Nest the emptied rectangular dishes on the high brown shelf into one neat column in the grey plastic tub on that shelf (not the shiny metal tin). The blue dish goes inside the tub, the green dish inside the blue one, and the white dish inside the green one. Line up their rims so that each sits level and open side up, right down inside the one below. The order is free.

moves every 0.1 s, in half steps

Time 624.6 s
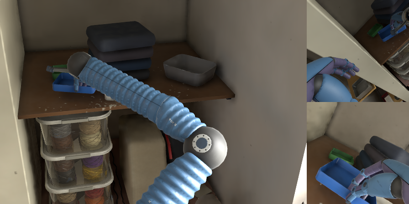C528 R437662584477591535513467593000t515533644i523548642m506548642r489548638e538650470 L382613505500600500524500403116t515527639i523389642m506389642r490388637e292617426

R612482463498514499500e568548459
R614482464500514497500r501496498e565550459
R615480463500514497500e564552458
R617480464501514498500
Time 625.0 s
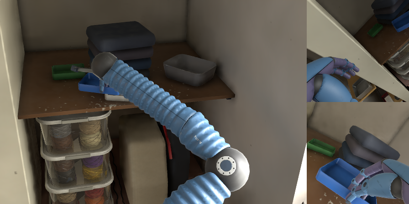C528 R462659578481591537522467592000t515533644i523548642m506547642r490547637e552660461 L381613505500600500524500403116t515527639i523389642m506389642r490388637e291617426

R619478474501514498500m500496498r500498499
R620476488498514499500
R617474509498512499500
R612474530500512497500e521534497
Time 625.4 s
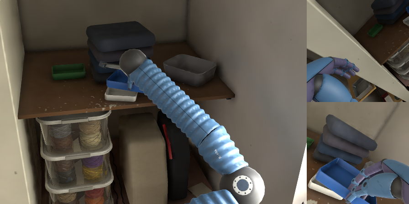C528 R487654578484591539530467590000t515533644i523548642m506548642r489547638e561670454 L382613505500600500524500403116t515527639i523389642m506389642r490388637e291617426

R610472541501512498500
R611472544501512498500
R610472541501512498500
R609472542501512498500
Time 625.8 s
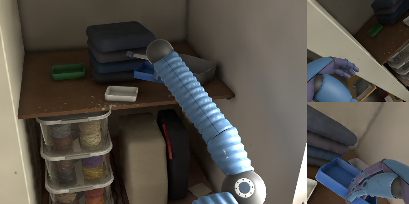C528 R511650588488591540537467587000t515533644i523548642m506548642r489548638e563673455 L381613505500600500524500403116t515527639i523389642m506389642r490388637e291617426

R603478553501512498500
R591486569501514498500e484492531
R571498592501512498500
R552506607501512498500
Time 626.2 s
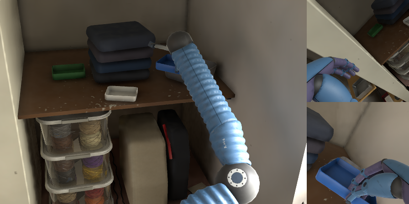C528 R529649604491591540544467584000t515533644i523548642m506548642r489548638e559670460 L382613505500600500524500403116t515527639i523389642m506389642r490388637e291617426

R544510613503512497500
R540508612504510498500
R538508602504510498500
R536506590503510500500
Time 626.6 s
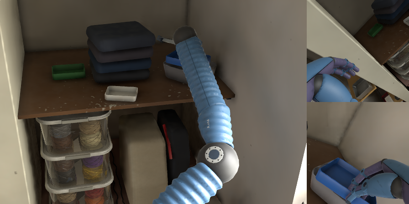C528 R539652627495591541550467580000t515533644i523548642m506548642r489548638e548664473 L381613505500600500524500403116t515527639i523389642m506389642r490388637e291617426

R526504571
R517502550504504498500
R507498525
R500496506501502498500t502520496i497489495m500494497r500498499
